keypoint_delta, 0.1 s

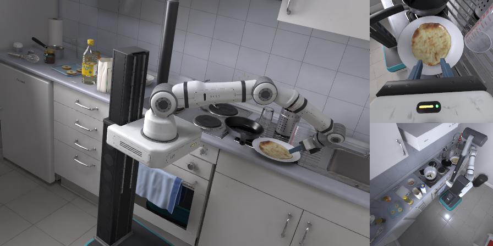R 638 702 1389, -42 74 53, 79 0 61, 46. Base. Camera 771, 7 42 90, 99 -16 0

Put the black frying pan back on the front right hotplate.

R468474504508499517516499505 B500500500
